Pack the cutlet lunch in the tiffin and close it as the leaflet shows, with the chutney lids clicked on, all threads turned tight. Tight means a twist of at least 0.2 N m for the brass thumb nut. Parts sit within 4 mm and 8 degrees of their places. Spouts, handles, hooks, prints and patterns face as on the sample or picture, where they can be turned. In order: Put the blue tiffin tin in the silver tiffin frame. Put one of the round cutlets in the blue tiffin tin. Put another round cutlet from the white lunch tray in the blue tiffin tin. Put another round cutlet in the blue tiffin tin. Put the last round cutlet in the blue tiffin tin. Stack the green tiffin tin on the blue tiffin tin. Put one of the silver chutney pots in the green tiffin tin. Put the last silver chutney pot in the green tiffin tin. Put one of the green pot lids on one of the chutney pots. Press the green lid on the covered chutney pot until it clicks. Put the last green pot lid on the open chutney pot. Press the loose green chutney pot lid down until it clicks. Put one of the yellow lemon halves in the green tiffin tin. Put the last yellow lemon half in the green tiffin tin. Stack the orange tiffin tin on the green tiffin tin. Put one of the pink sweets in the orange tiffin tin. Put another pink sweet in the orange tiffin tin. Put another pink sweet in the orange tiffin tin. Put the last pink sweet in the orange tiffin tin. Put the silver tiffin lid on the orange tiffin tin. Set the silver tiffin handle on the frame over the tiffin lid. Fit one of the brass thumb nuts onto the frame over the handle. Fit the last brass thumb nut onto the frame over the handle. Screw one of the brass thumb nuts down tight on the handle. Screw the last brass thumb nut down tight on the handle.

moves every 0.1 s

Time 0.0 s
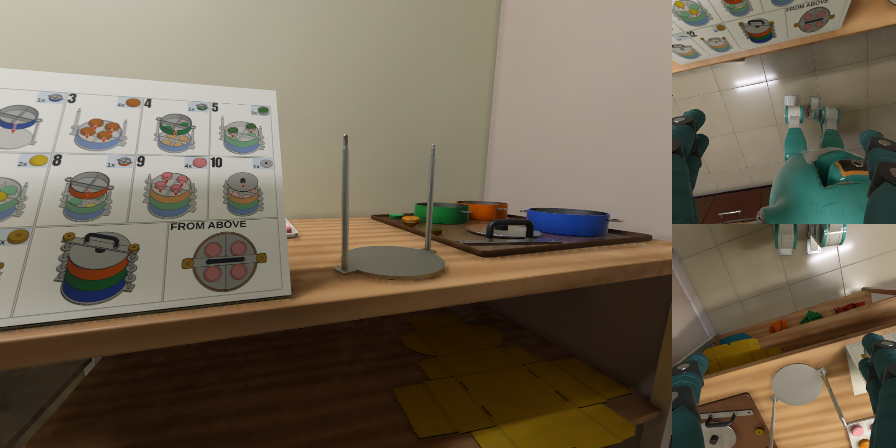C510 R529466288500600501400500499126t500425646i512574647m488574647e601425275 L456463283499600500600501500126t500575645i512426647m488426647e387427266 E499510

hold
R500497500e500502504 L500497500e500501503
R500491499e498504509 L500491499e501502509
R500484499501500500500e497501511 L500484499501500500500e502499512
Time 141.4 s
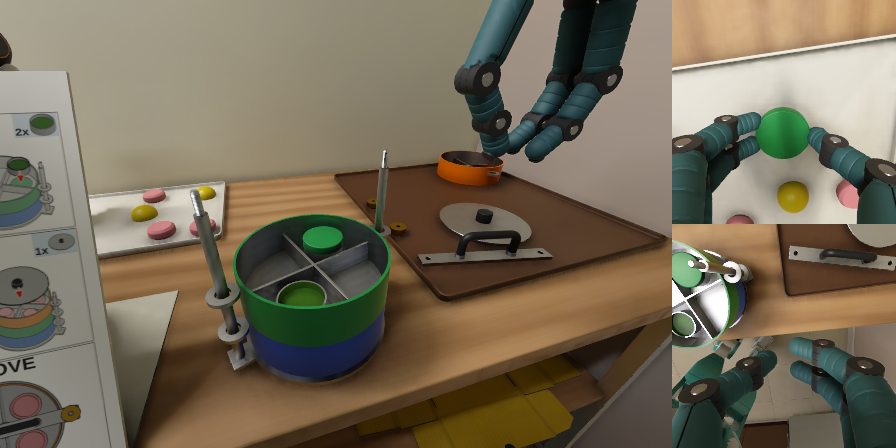C531 R536513298500600500597500524010t500485645i512513647m488513647e583449243 L381553355500600501493499600038t500528645i512473647m488473647e382454293 E530530

R551508484500489500500 L552491492499521500500
R551508484499490500500e534503472 L552491492499521500500
R551508483499490500500 L552491491500521500500
R551508483500489500500 L551491491500521500500
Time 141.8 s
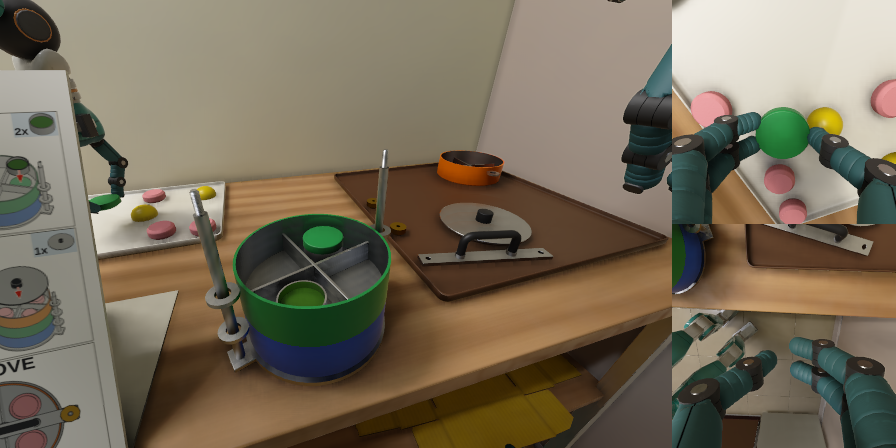C531 R558516291499600500592501539010t500485645i512513647m488513647e598451231 L404549351500600501524499597038t500528645i512473647m488473647e382450292 E530530

R551508484500489500500 L551490491500521500500
R552508484500490499500 L552491491499521500500
R551508484499490499500 L551491492499521500500
R551508484499489500500e518502470 L552491492500521499500
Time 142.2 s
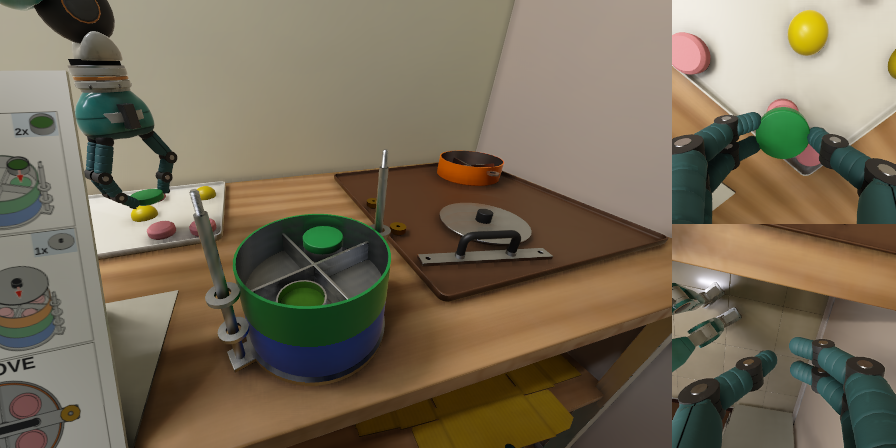C531 R580519284500600500585500553010t500485645i512513647m488513647e609454217 L426545347500600500553500585038t500528645i512473647m488473647e386449295 E530530

R551508484500489500500 L551491490500521499500
R551508483500489500500 L551490489500521500500
R551508483500489500500 L550490486499521500500
R551509484500490500500 L549489483500522500500e521494513
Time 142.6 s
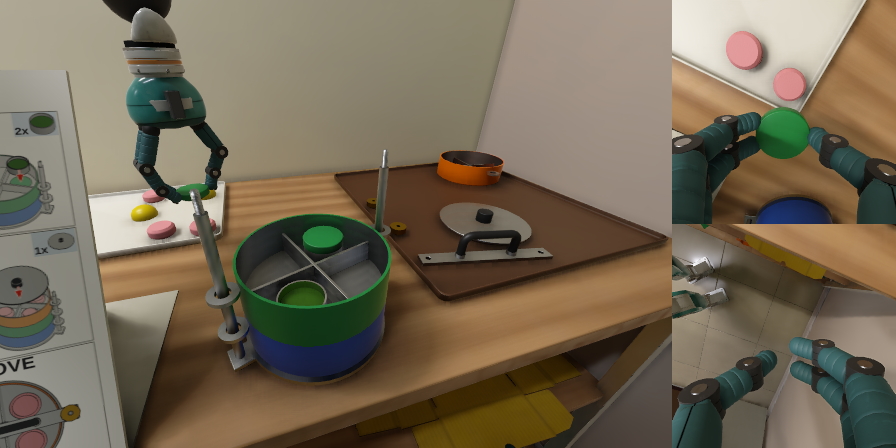C531 R602523277500600500575500566010t500485645i512513647m488513647e615455205 L448541342500600500577500563038t500528645i512473647m488473647e393448301 E530530

R549510484500490500500 L546488477500523500500e520493511
R546511485500489500500t500496500i500505500m500505500 L544487474500523500500e518493509
R534513489500491499500t500488500i500513500m500513500 L541488470499523500500e518495509
R520513494500494499500t500480500i500521500m500521500 L538486467499522500500e517492507
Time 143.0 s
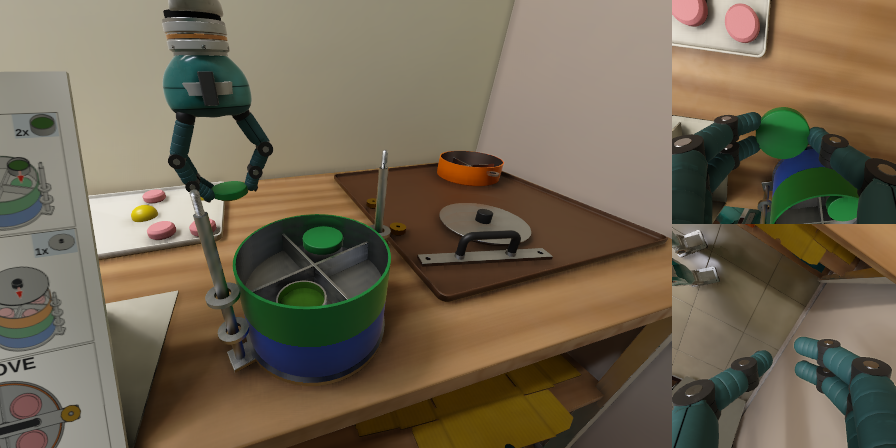C531 R619528271500600500565500576024t500479645i512520647m488520647e618458197 L466535330500600500594500533038t500528645i512473647m488473647e401445305 E530530

R508510497t500475500i500526500m500526500 L535486463500522500500e517492506
R502502499500499500500t500473500i500528500m500528500 L532485461500522499500e517492505
Rt500472500i500529500m500529500 L529486458499521499500e519492505
Rt500473500i500526500m500526500 L527487457499521500500
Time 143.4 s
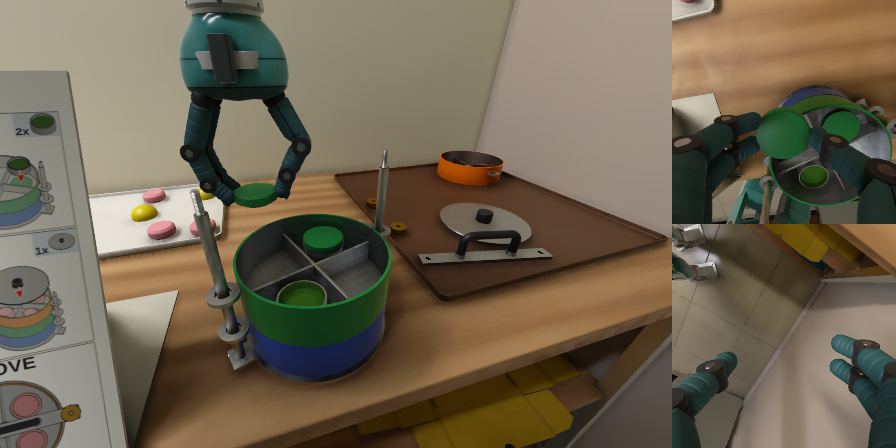C531 R621530271500600500564500577089t500446646i512553647m488552647e618459197 L479529312500600500600500501038t500528645i512473647m488473647e409442308 E530530

R500499501t500474499i500525499m500525499 L527486457500521500500
Rt500475495i500528493m500528493 L526491456500521500500
Rt500474488i500528487m500528487 L524503461500519500500
Rt500483490 L520515468499515500500e533502509
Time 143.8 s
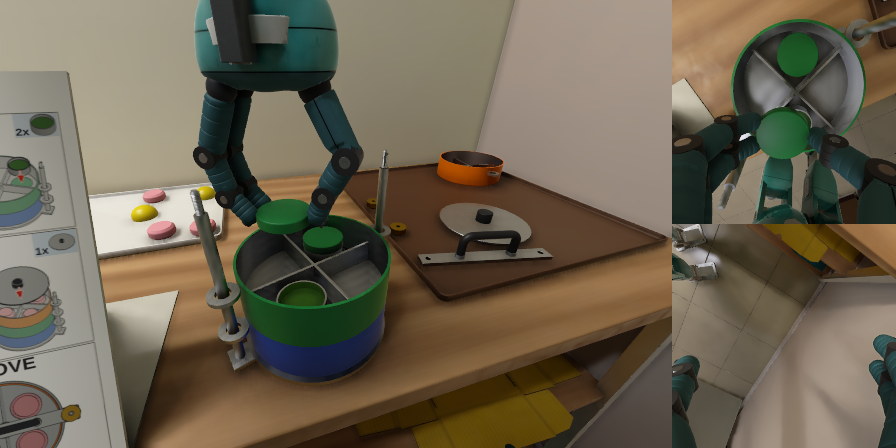C531 R621530271500600500564500577126t500415639i512585640m488584640e618459197 L490528294500600501596500472038t500528645i512473647m488473647e421439311 E530530

Rt500488492 L511521481499509500500
Rt500494496 L504519493
Rm500502499 L500512499500501500500
Rt500499499
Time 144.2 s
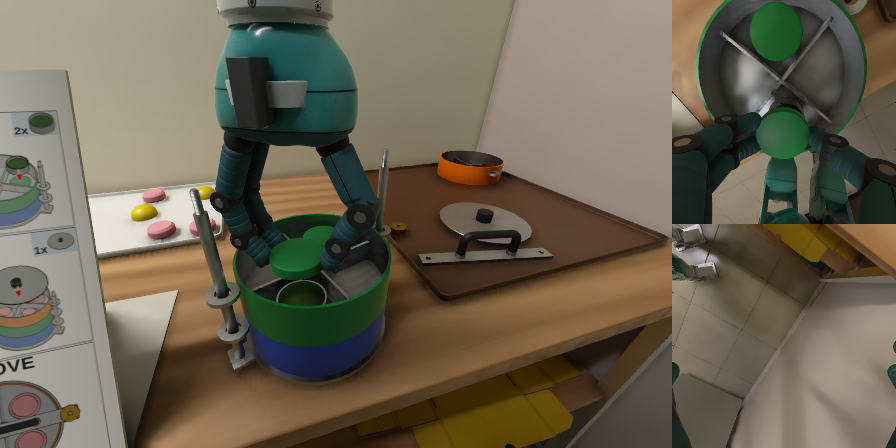C531 R621529271500600500564500577126t500407634i512592635m488592635e618459197 L492534291500600500594500466038t500528645i512473647m488473647e428442313 E530530

hold
hold
L500506498
L501511497
L501513497
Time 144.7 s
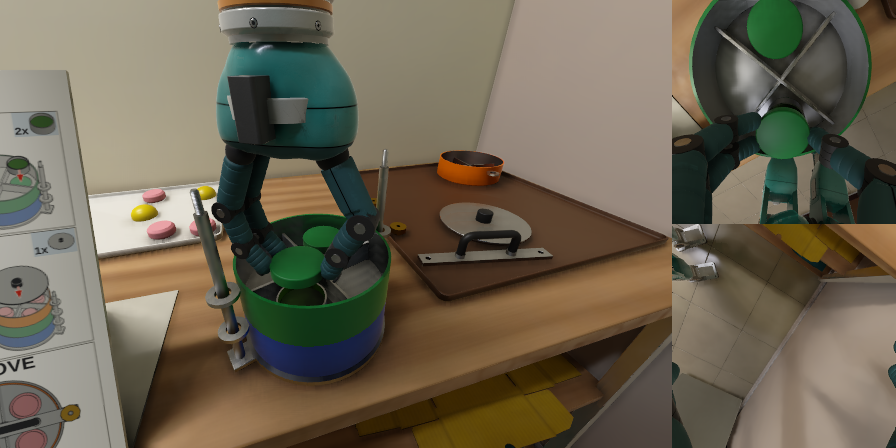C531 R621529271500600500564500577126t500407634i512592635m488592635e618459197 L492536290500600500594500466038t500528645i512473647m488473647e429443314 E530530

L501513498
L500511498
L500508499500501500500
hold
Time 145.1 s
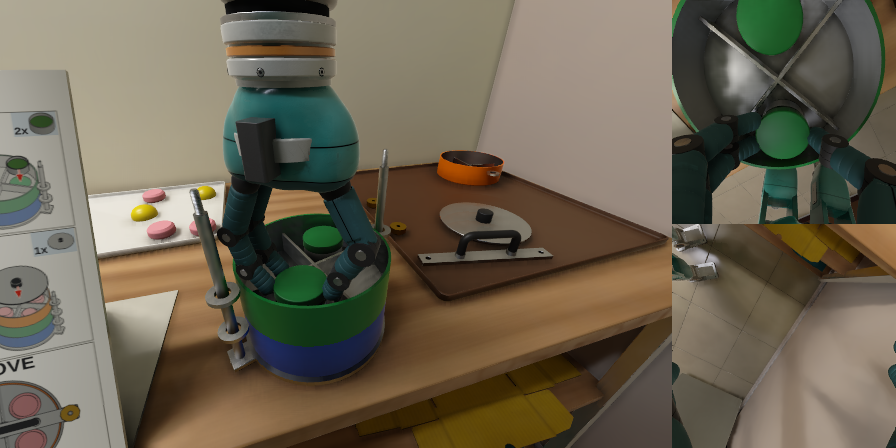C531 R621529271500600500564500577126t500407634i512592635m488592635e618459197 L492541290500600500594500466038t500528645i512473647m488473647e431446315 E530530

Lt500493499i500505499m500506499
L500500500t500498500i500502500m500502500
Lt500501500i500499500m500499500
Lt500502500i500498500m500498500
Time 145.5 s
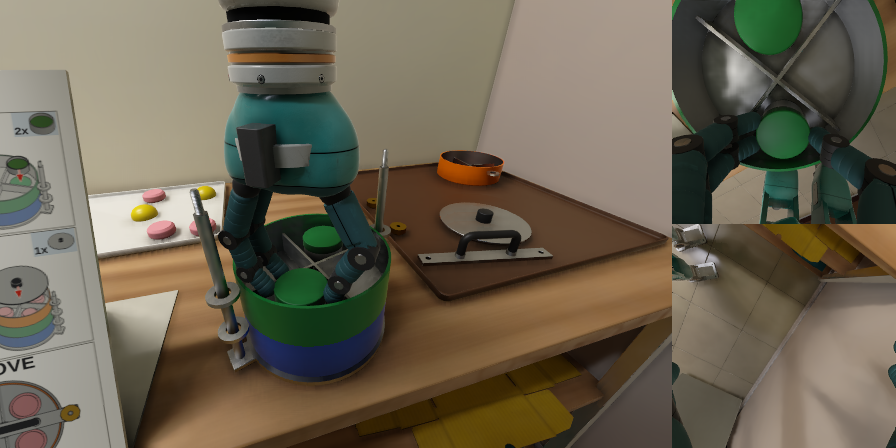C531 R621529271500600500564500577126t500407634i512592635m488592635e618459197 L492541290500600500594500465041t500530646i512472647m488472647e431447315 E530530

Lt500502500i500497500m500497500
hold
hold
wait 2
L500497500
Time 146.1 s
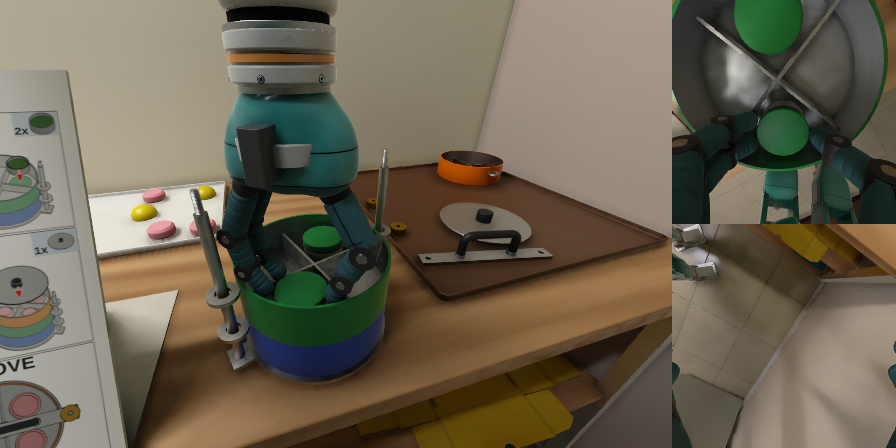C531 R621529271500600500564500577126t500407634i512592635m488592635e618459197 L492541289500600500594500465044t500531646i512470647m488469647e431447315 E530530

L500495500
L500496500
hold
hold
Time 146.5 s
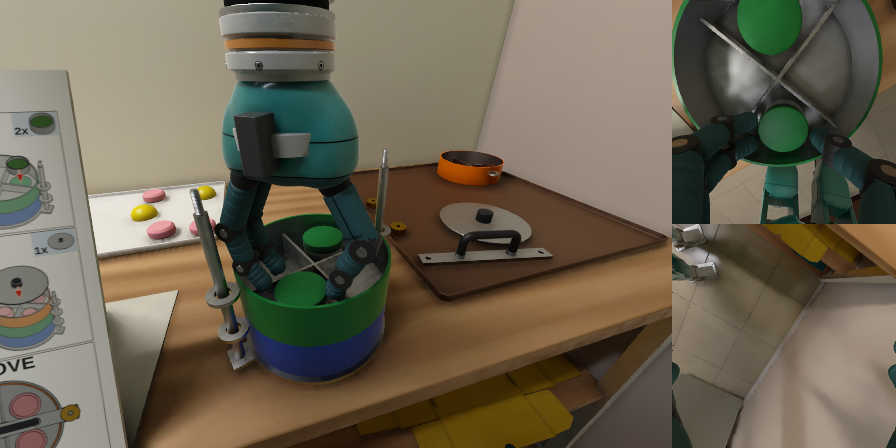C531 R621529271500600500564500577126t500407634i512592635m488592635e618459197 L492540290500600500594500465044t500531646i512470647m488469647e431446314 E530530

L500497500
L500495499
L500496499
L500498500
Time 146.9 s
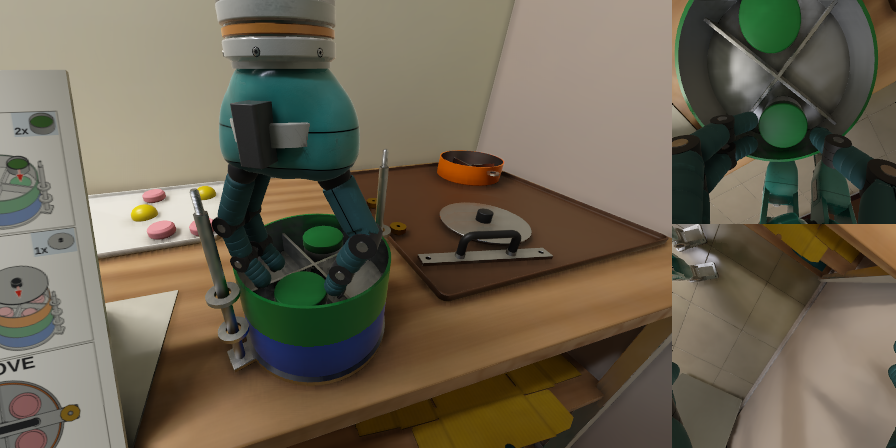C531 R621529271500600500564500577126t500407634i512592635m488592635e618459197 L492539289500600500594500465044t500531646i512470647m488469647e431445314 E530530

hold
hold
Lt500495500i500505500m500505500
Lt500487500i500513500m500513500
hold
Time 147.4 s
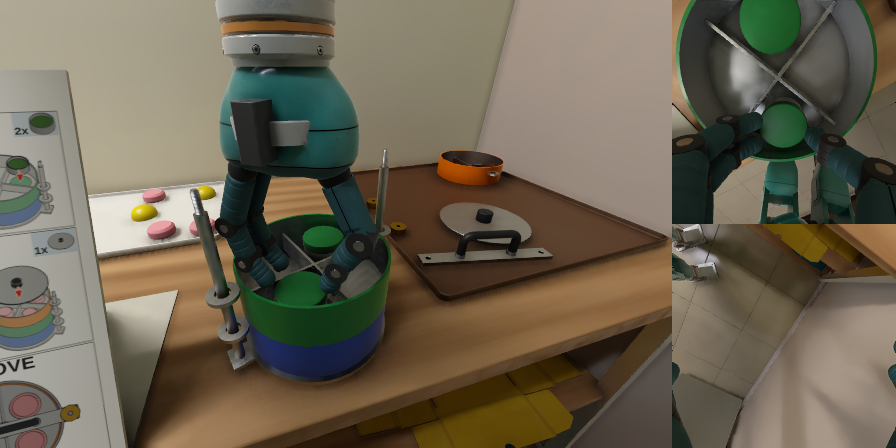C531 R621529271500600500564500577126t500407634i512592635m488592635e618459197 L492538289500600500594500465030t500524646i512477647m488476647e430445314 E530530

Lt500487500i500513500m500513500
Lt500495499i500504499m500504499
Lt500487495i500510496m500510496
Lt500496499i500504499m500504499
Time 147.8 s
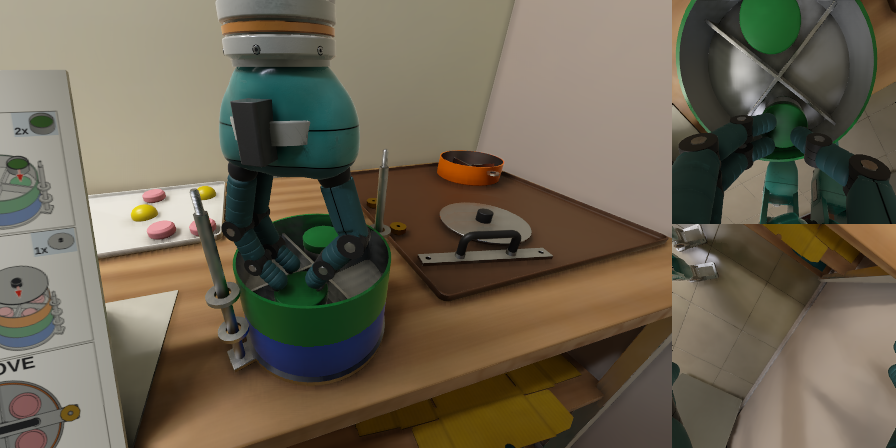C531 R621529271500600500564500577126t500407634i512592635m488592635e618459197 L492538289500600500594500465007t500512644i512487645m488487645e430445314 E530530

L501502499t500489496i500509497m500509497
L502504499t500504502i500498502m500499502
L502505499t500497500i500502500m500502500
L501506499t500506503i500496502m500496502
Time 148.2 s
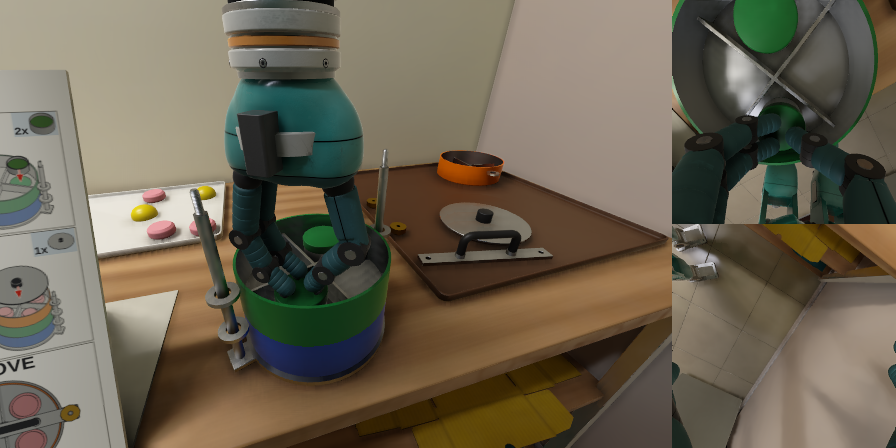C531 R621529271500600500564500577126t500407634i512592635m488592635e618459197 L493540289500600500594500465003t500509644i512490645m488489645e432446315 E530530

L500507500m500498501
L499509500t500506501m500497501
L499512500t500507502i500497502m500497502
L499514500i500496502m500496502
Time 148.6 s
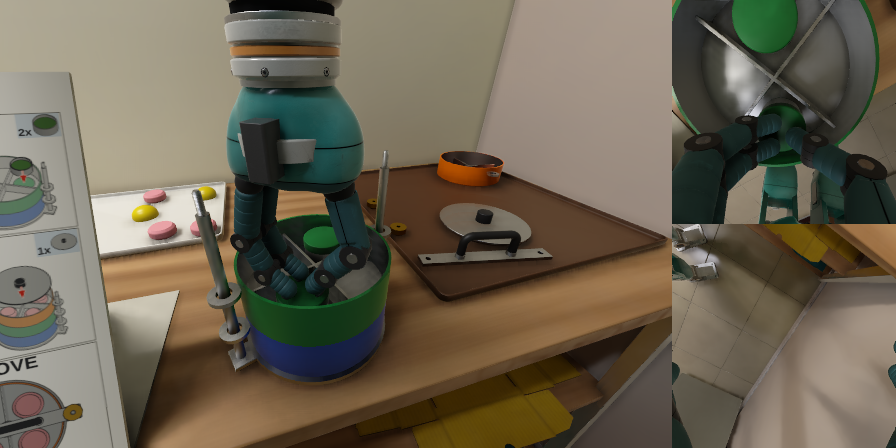C531 R621530271500600500564500577126t500407634i512592635m488592635e618459197 L493541289500600501594500465003t500510643i512490645m488490645e432447315 E530530

Lt500508503i500495503
Lt500508504i500494503m500495503
L499507500t500503502i500498502m500497502e501501501
L499501500t500498500i500501500m500501500e500497499
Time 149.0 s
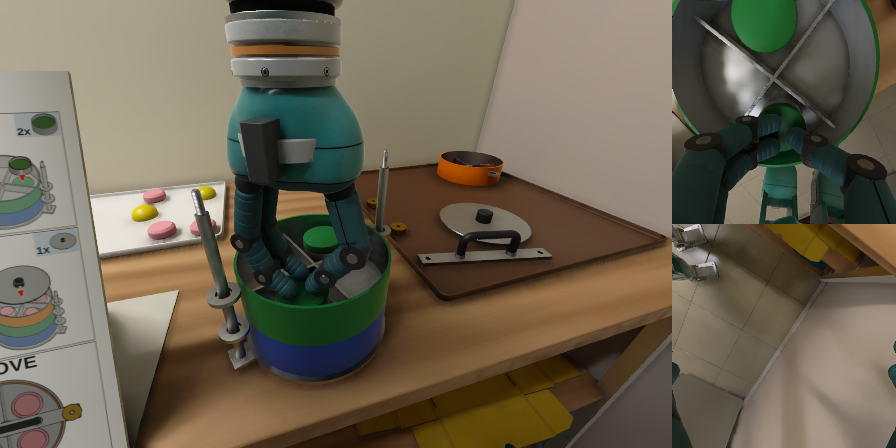C531 R621530271500600500564500577126t500407634i512592635m488592635e618459197 L493540289500600500594500465003t500510643i512490645m488490645e432446315 E530530

L499497500t500494498i500504499m500504499e498496499
L499493500t500496498e497495498
Lt500506503i500496502m500497502
Lt500508503
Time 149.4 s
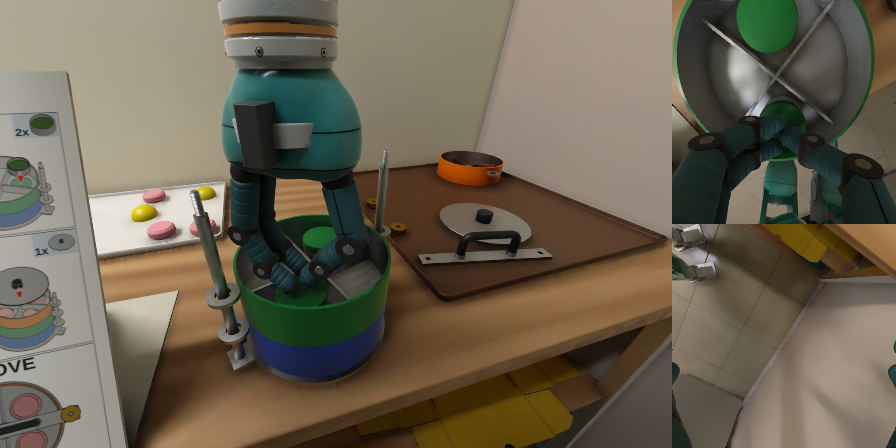C531 R621529271500600500564500577126t500407634i512592635m488592635e618459197 L492539289500600500594500465002t500510644i512491645m488491645e431445314 E530530

Lm500495502
L501500500
Li500499500
L499497501
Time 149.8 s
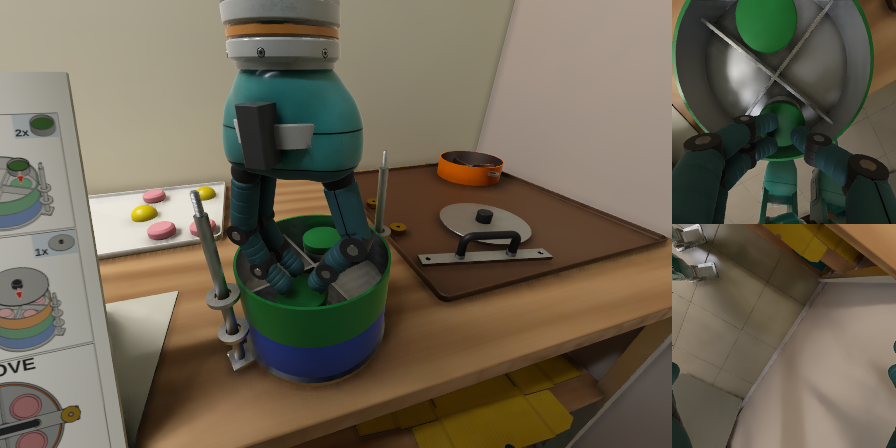C531 R621530271500600500564500577126t500407634i512592635m488592635e618459197 L492539289500600500594500465010t500514645i512487647m488487647e431445314 E530530

L498488504500501500500
L496478510500503500500
R500500500 L488474520501505499500
L480479530501506499500t500506500i500494500m500494500
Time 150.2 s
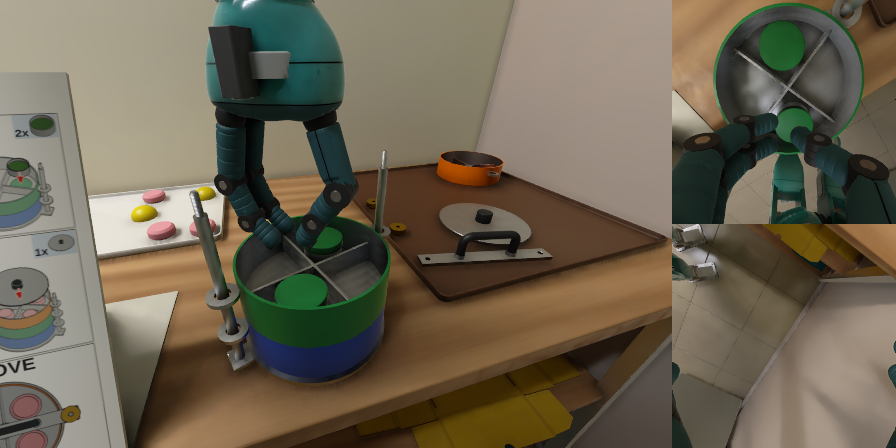C531 R621530271500600500564500577126t500407634i512592635m488592635e618459197 L489530295501600501592500460010t500514645i512487647m488487647e424441312 E530530

L473492539501505500500t500514500i500486500m500485500
L470503544500505500500t500519500i500481500m500481500e464504490
L469509545500505499500e469507490
L470510545501505499500m500491500e474508491
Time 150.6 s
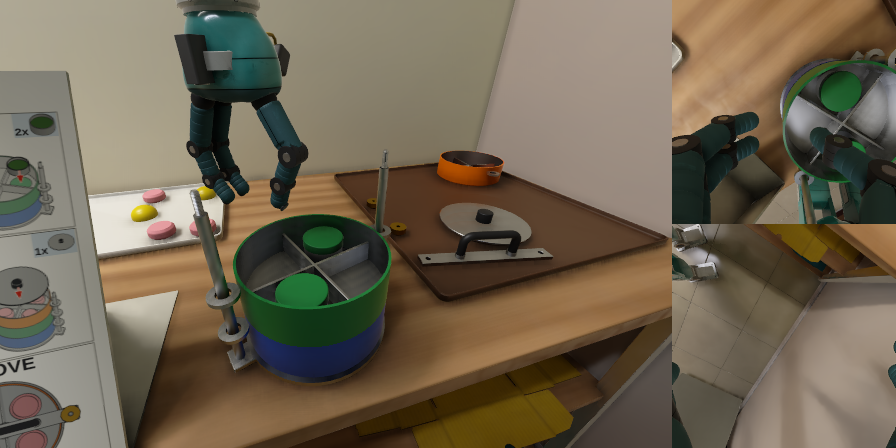C531 R621530271500600500564500577126t500407634i512592635m488592635e618459197 L477530314502600501589499454046t500532645i512469647m488470647e408442307 E530530

L469510545502505500500e478507492
L469510545502505500500e482507493
L470510545501505500500e486508495
L470509545501505499500e490506496
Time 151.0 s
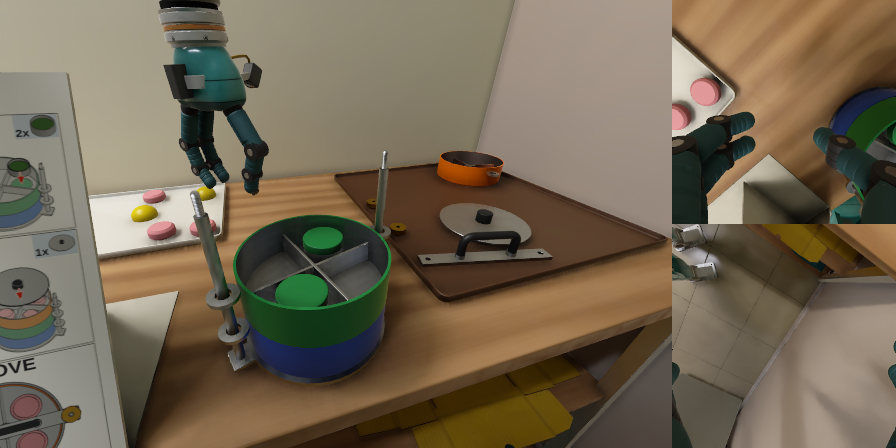C531 R621529271500600500564500577126t500407634i512592635m488592635e618459197 L464535334503600502585499447050t500534645i512467647m488467647e400446304 E530530

L469511544501505500500
L470510545502505500500
L471509545502505499500
L470510545502505499500
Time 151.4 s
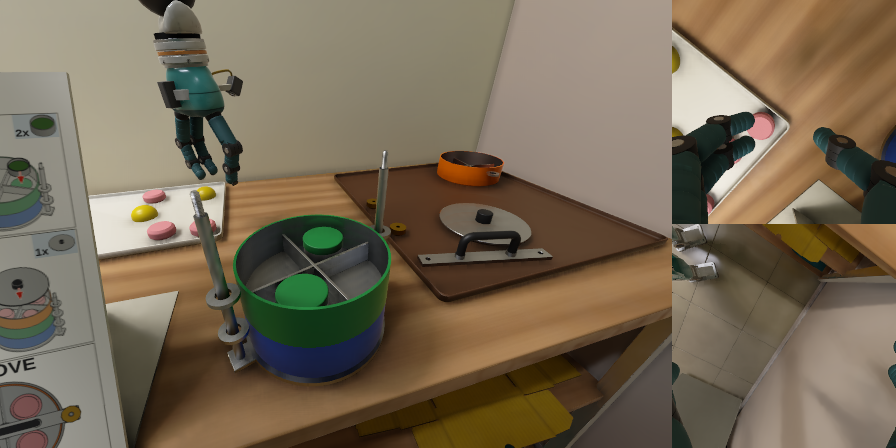C531 R621530271500600500564500577126t500407634i512592635m488592635e618459197 L451539354504600504581499442050t500534645i512467647m488467647e398449305 E530530

L470510544502505500500
L470510545501506500500
L470510545501505500500
L470510544502505500500
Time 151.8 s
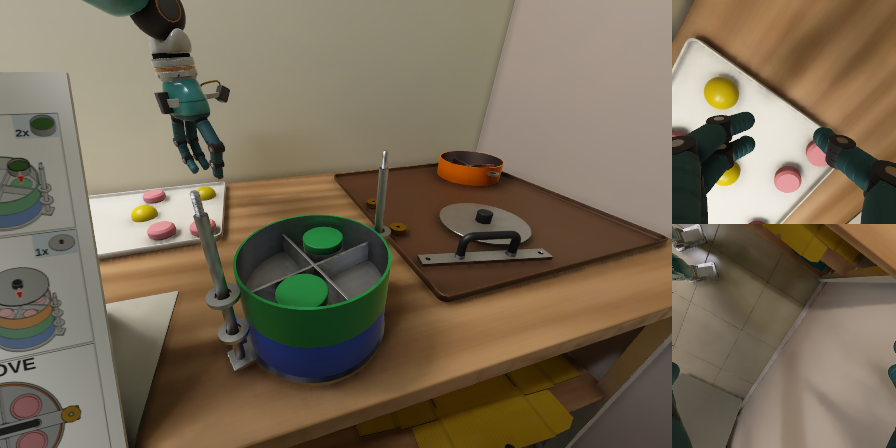C531 R621530271500600500564500577126t500407634i512592635m488592635e618459197 L438544373505600504577499436050t500534645i512467647m488467647e402456308 E530530

L471511543502505500500
L474512539502505500500
L481514528502504500500
L488513516
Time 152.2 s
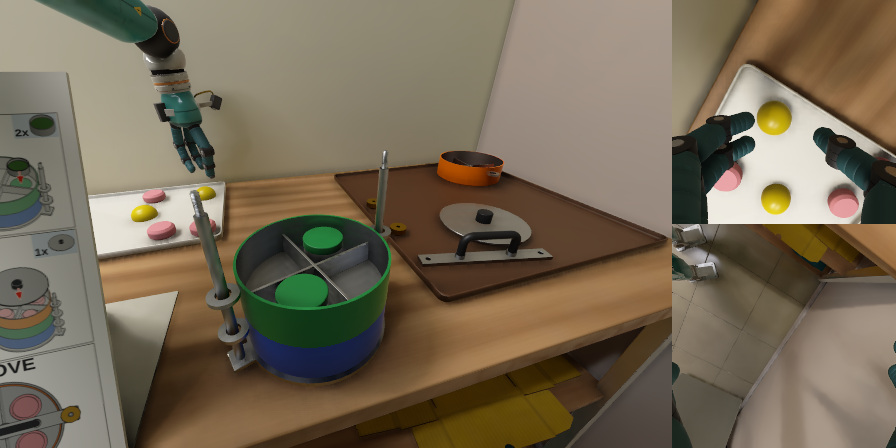C531 R621530271500600500564500577126t500407634i512592635m488592635e618459197 L429549387506600505572499431050t500534645i512467647m488467647e412467313 E530530

L495508508501501500500
hold
hold
L499501499
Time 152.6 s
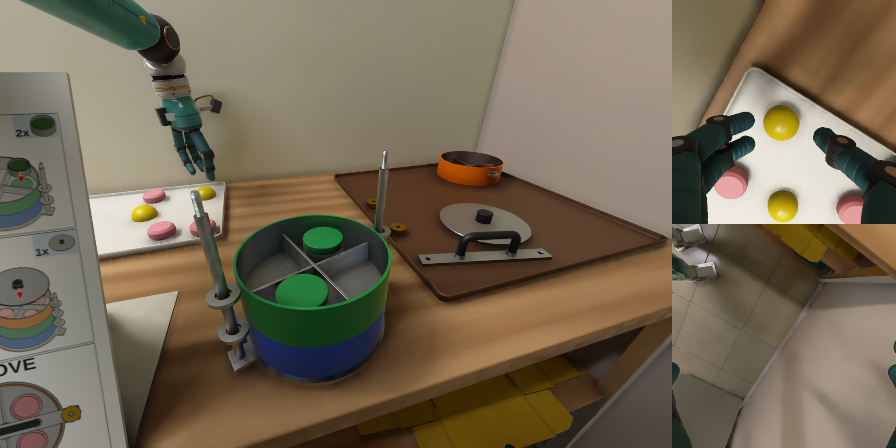C531 R621530271500600500564500577126t500407634i512592635m488592635e618459197 L428551388507600506572499430050t500534645i512467647m488467647e414471314 E530530

L497507498499500502500
L496515497498500503500
L498519498
L499518499
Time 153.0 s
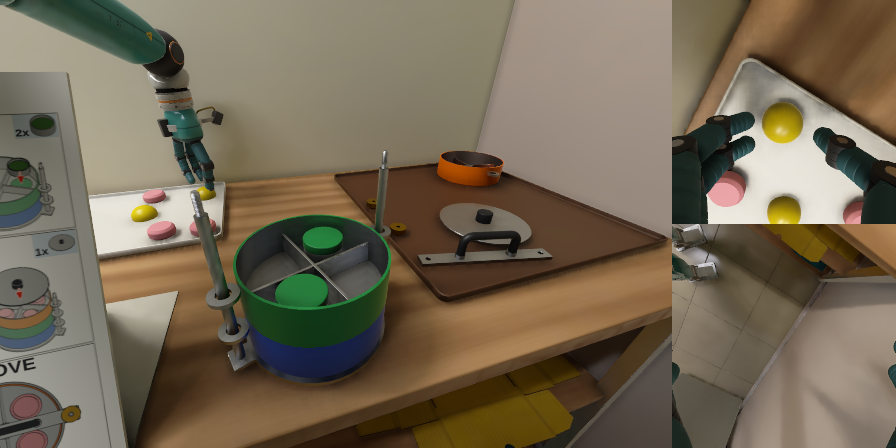C531 R621530271500600500564500577126t500407634i512592635m488592635e618459197 L427557387504600504572500430050t500534645i512467647m488467647e416474314 E530530

L499516500
L500514500
L500508500
L500503500
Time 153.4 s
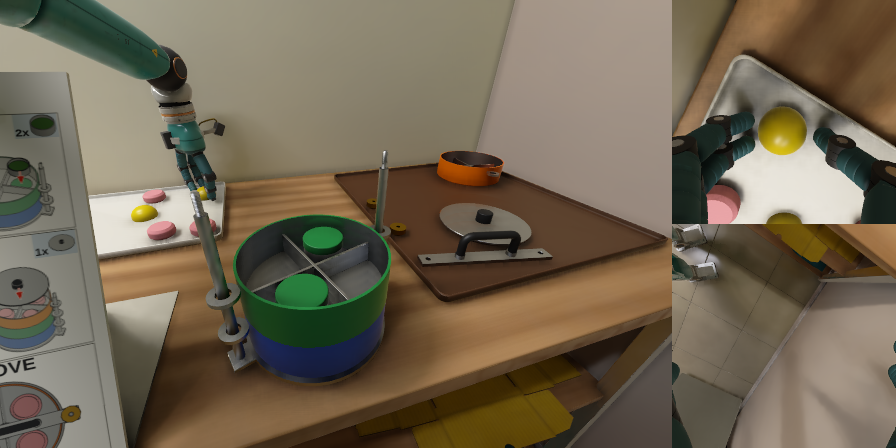C531 R621530271500600500564500577126t500407634i512592635m488592635e618459197 L427562387504600504572500430050t500534645i512467647m488467647e418478315 E530530

L500500500
Lt500496500i500504500m500504500
Lt500495500i500505500m500505500
Li500505500m500505500
Lt500495500i500505500m500505500
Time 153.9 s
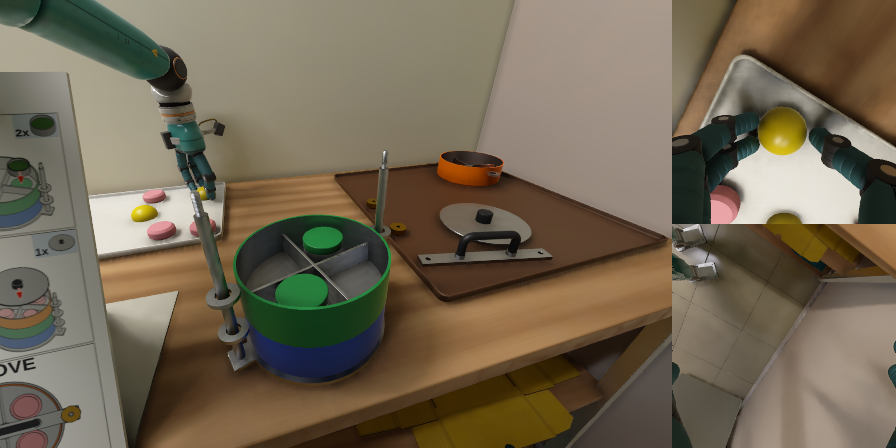C531 R621530271500600500564500577126t500407634i512592635m488592635e618459197 L427562387504600504572500430041t500530645i512472647m488472647e418478315 E530530

Lt500495500i500505500m500505500
Lt500495500i500505500m500505500
Lt500495500i500505500m500505500
Lt500501500i500502500m500501500
Lt500497499i500502499m500503499
Lt500493498i500505498m500505498
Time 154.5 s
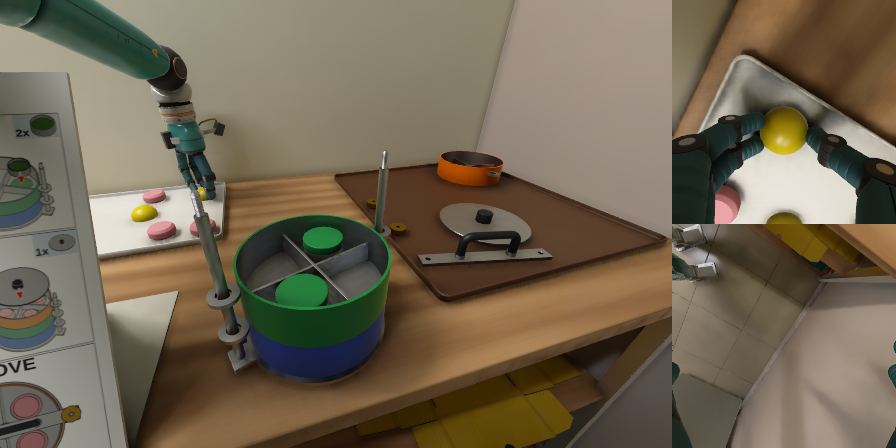C531 R621530271500600500564500577126t500407634i512592635m488592635e618459197 L427562387504600504572500430033t500527646i512476647m488476647e418478315 E530530

Lt500490497i500506498m500507498
hold
Li500506499
hold
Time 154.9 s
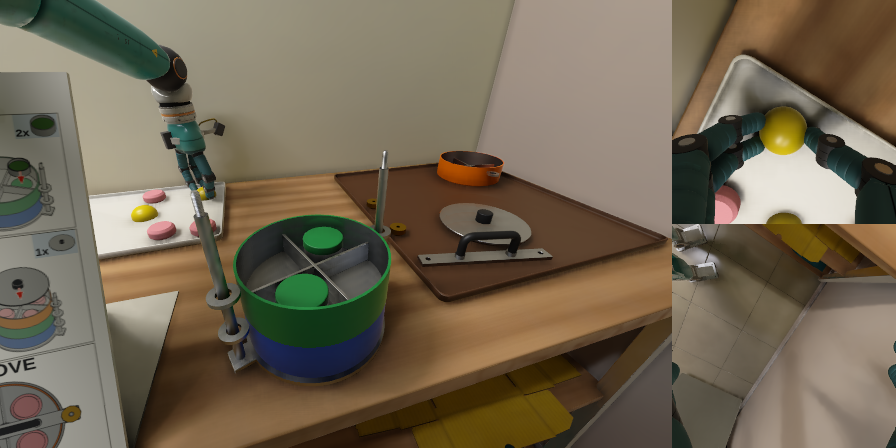C531 R621530271500600500564500577126t500407634i512592635m488592635e618459197 L427562387504600504572500430031t500525645i512477646m488476646e418478315 E530530

hold
L500491500500502501500
L502483499500504501500
L510481490501505500500e484471497
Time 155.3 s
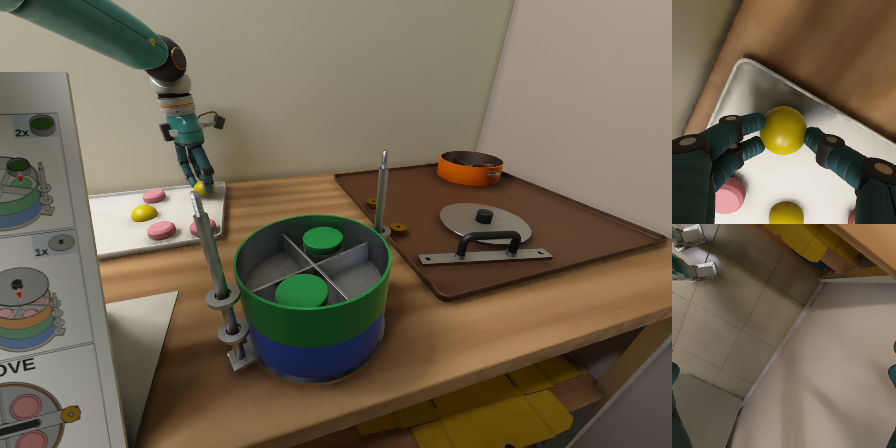C531 R621530271500600500564500577126t500407634i512592635m488592635e618459197 L428557387503600504569501428031t500525645i512477647m488477646e416475314 E530530

L518485479501506500500e477466493
L525486470501507501500
L530486464501509501500
L534485461501510501500
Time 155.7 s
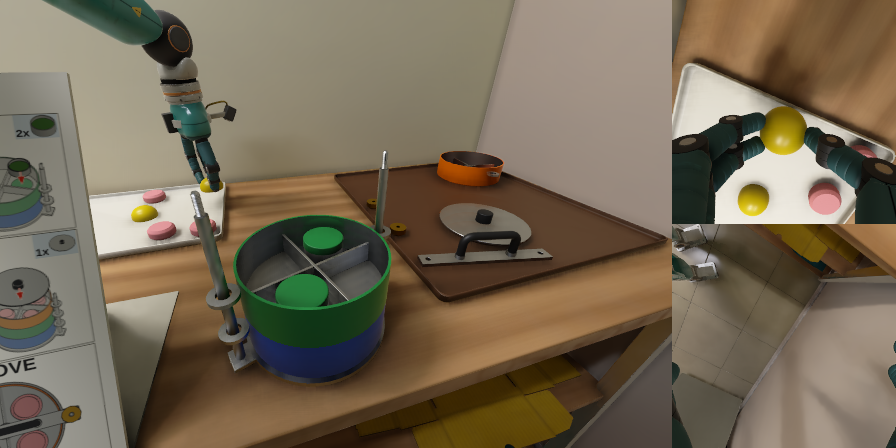C531 R621530271500600500564500577126t500407634i512592635m488592635e618459197 L439551373502600507560504420031t500525645i512477647m488477646e406461311 E530530

L535485461501510501500
L535486461501510501500
L534486461500510501500
L535486460500510501500e500485497
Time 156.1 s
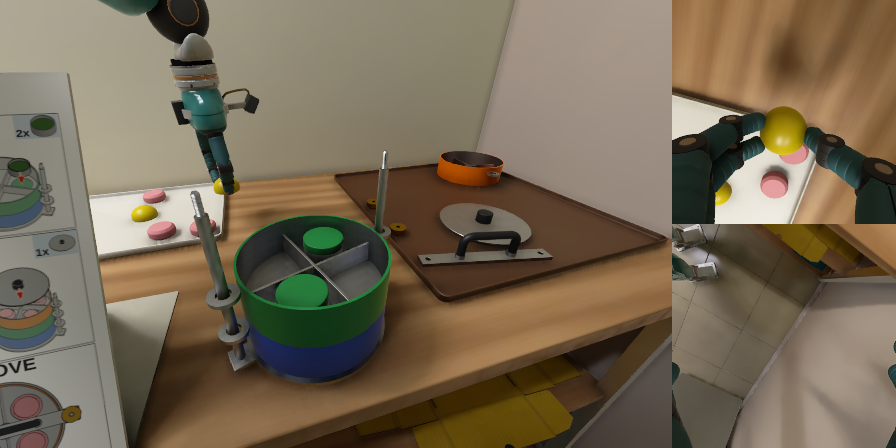C531 R621530271500600500564500577126t500407634i512592635m488592635e618459197 L453544356502600508547506412031t500525645i512477647m488477646e402453308 E530530

L534486461501510501500e503486498
L534486461501510501500e506489500
L535484462501510501500
L534487460500510502500
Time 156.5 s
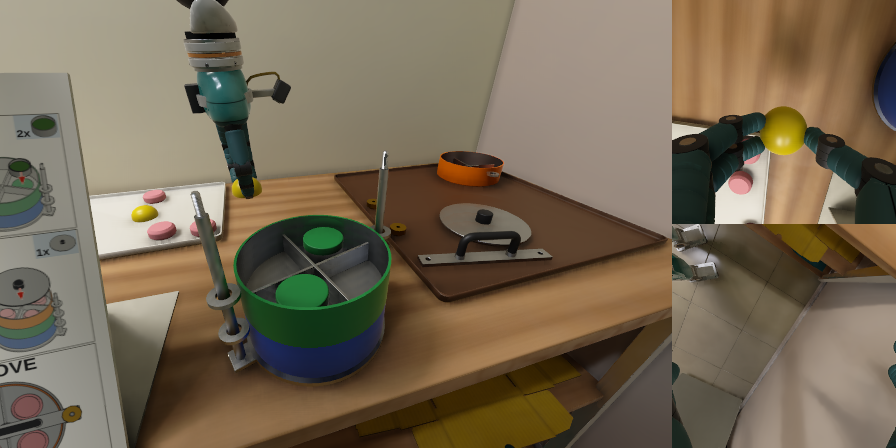C531 R621530271500600500564500577126t500407634i512592635m488592635e618459197 L468538339501599510534509406031t500525645i512477647m488477646e404448307 E530530

L535485461501510501500
L534485462501509501500
L534485462501509502500e523488506
L534485461501510502500
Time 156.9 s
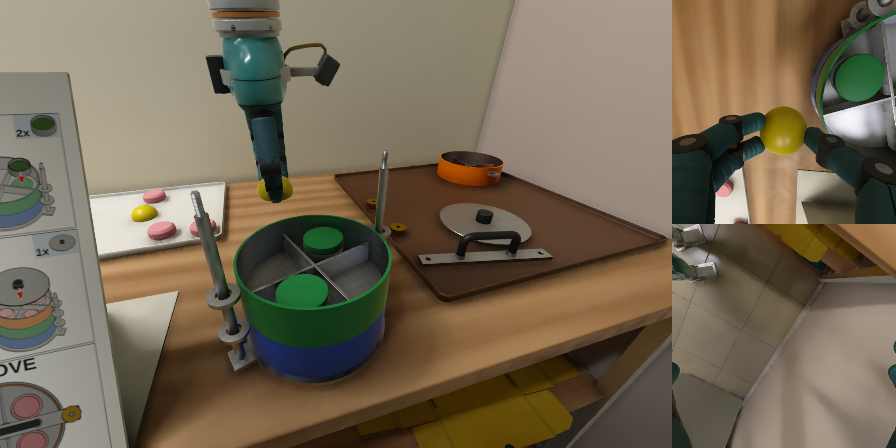C531 R621530271500600500564500577126t500407634i512592635m488592635e618459197 L483531323501599513519512403031t500525645i512477647m488477646e412444309 E530530

L534486461501510502500
L534487462500510501500
L535488461501510501500e539490504
L532498464501511502500e543493504
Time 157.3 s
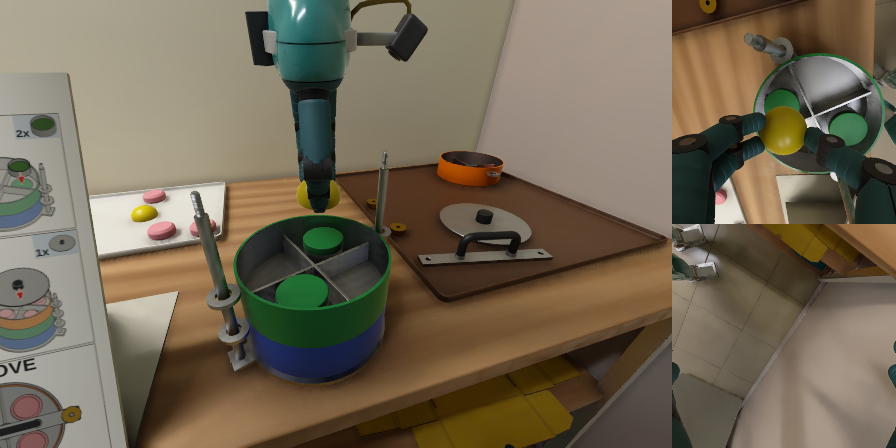C531 R621530271500600500564500577126t500407634i512592635m488592635e618459197 L497526306500599515504515401031t500525645i512477647m488477646e427440312 E530530

L528512468501512503500
L518521479501510502500
L508520491501507501500
L501515498500504500500
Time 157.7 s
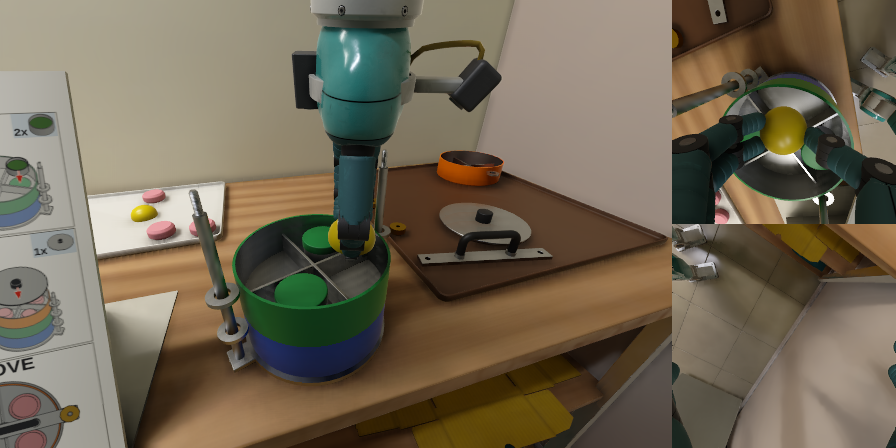C531 R621529271500600500564500577126t500407634i512592635m488592635e618459197 L503534298499599516491516402031t500525645i512477647m488477646e441442313 E530530

hold
hold
hold
L502507500501500498500i500507498
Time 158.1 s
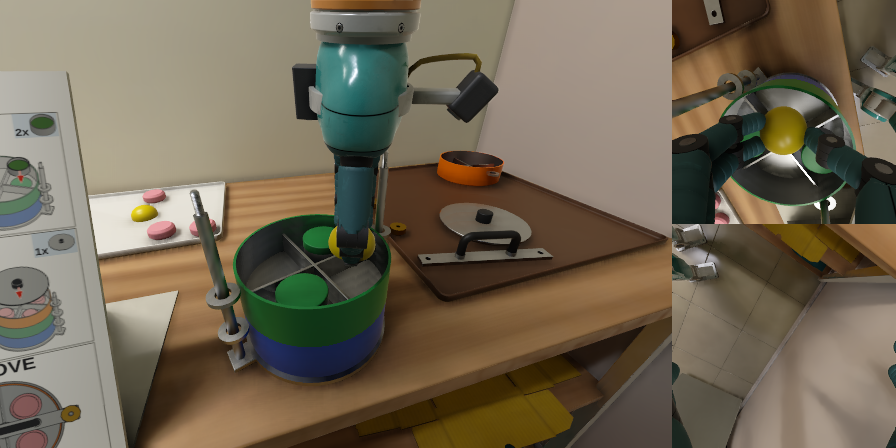C531 R621530271500600500564500577126t500407634i512592635m488592635e618459197 L503535298500599516490516402031t500525645i512477647m488477646e441443314 E530530

L503513499501500497500
L502515499501500497500
L501513499501500497500
L501512499
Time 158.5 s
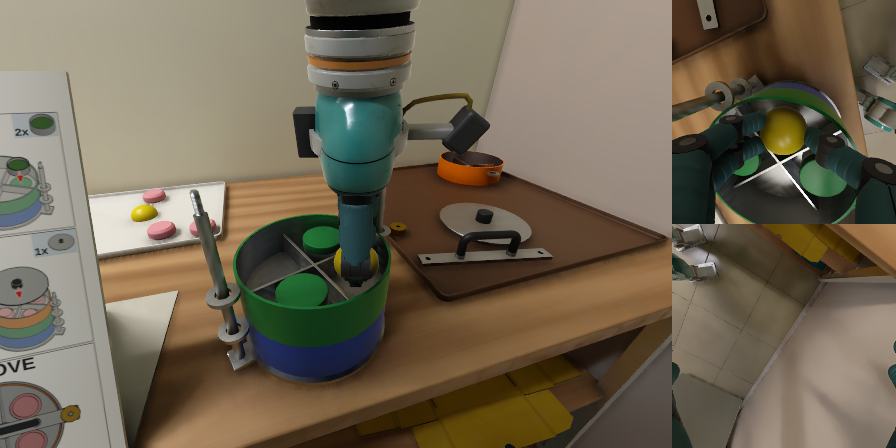C531 R621530271500600500564500577126t500407634i512592635m488592635e618459197 L504540298504598517491518402031t500525645i512477647m488477646e442447315 E530530

L500509500
L500505501
Lt500494499i500505499m500505499
L500500500t500498500i500502500m500502500
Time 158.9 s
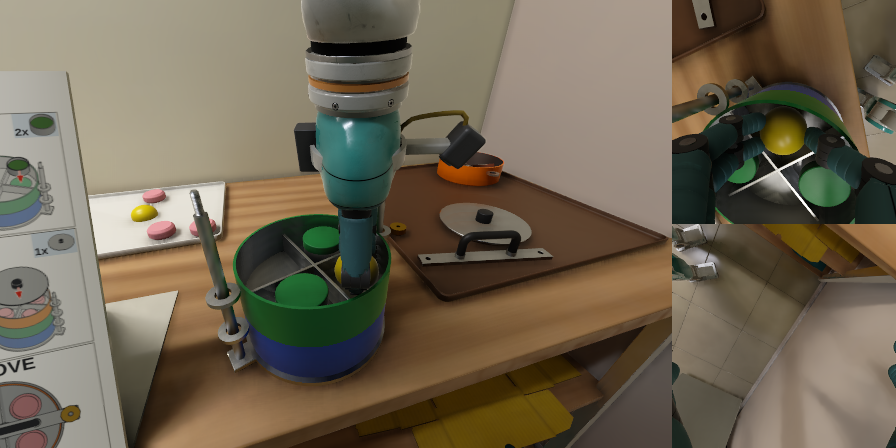C531 R621530271500600500564500577126t500407634i512592635m488592635e618459197 L504543298505598517491518402031t500525645i512477647m488477646e442449315 E530530

Lt500501500i500499500m500499500
Lt500502500i500498500m500498500
Li500498500m500498500
Li500498500m500498500
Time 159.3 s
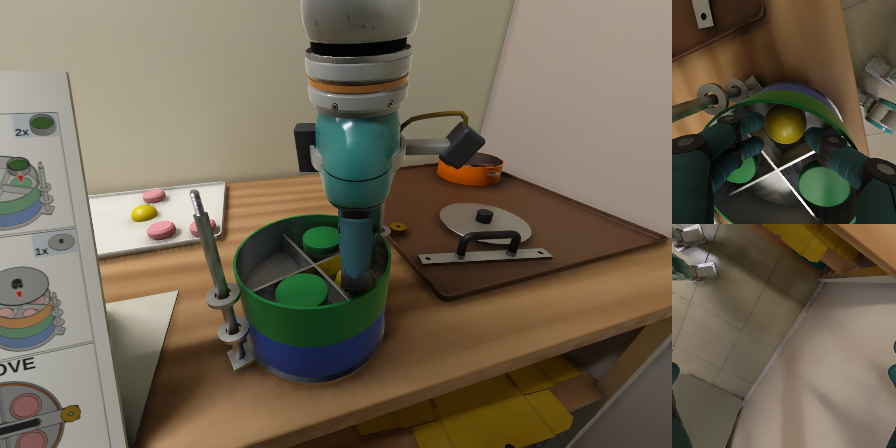C531 R621530271500600500564500577126t500407634i512592635m488592635e618459197 L504543298505598517491518402035t500527645i512475647m488475647e442449315 E530530

Li500498500m500498500
L500497500t500501500
L500495500
L500496500
hold
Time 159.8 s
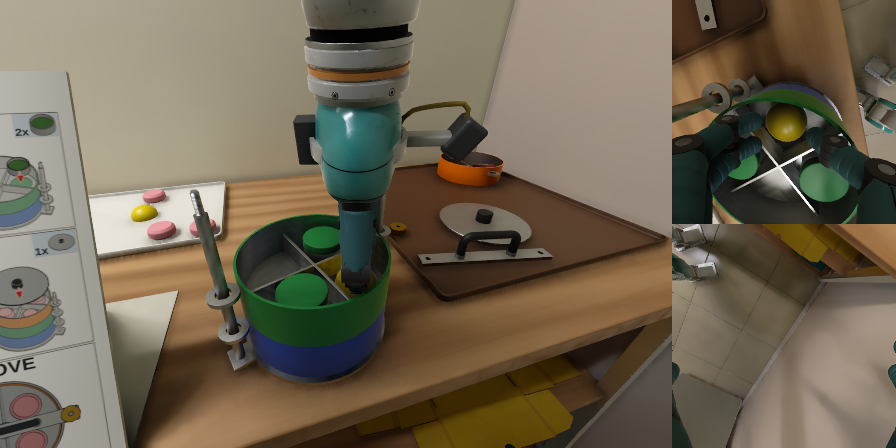C531 R621530271500600500564500577126t500407634i512592635m488592635e618459197 L504541298505598517491518402037t500528645i512474647m488473647e442448315 E530530

hold
L498490500499496499500
L496478501499491498500e489484496
L490469505498485498500
